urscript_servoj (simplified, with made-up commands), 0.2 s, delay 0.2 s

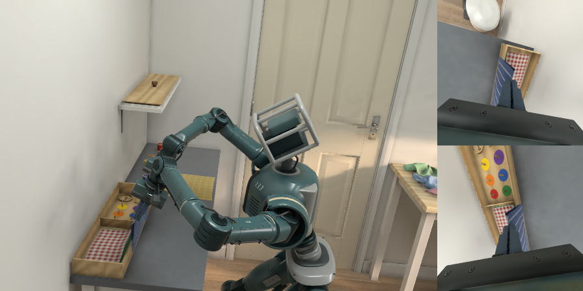R joints 125 8 -109 82 -75 75 160, 524 14 983, 39 0 -92, -92 0 -39, 2. L joints 111 46 -89 101 -92 90 -34, 522 204 985, 40 1 -92, 92 1 40, 2. Torso joints 246. Base. Camera 247 1452 1752, 2 -93 -36, -99 -6 9
right: servoj([2.1899, 0.1409, -1.9030, 1.4366, -1.3107, 1.3058, 2.7974])
right: rq_move(250)
left: servoj([1.9338, 0.7988, -1.5518, 1.7628, -1.6105, 1.5677, -0.5952])
left: rq_move(251)
set_torso([0.246])
set_base([0.000, 0.000, 0.0000])

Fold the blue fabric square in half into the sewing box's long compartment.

right: servoj([2.1595, 0.0893, -1.9216, 1.3366, -1.3644, 1.2684, 2.7671])
right: rq_move(246)
left: servoj([1.9107, 0.7921, -1.5583, 1.6976, -1.6803, 1.5084, -0.6504])
left: rq_move(248)
set_base([0.000, 0.000, 0.0004])
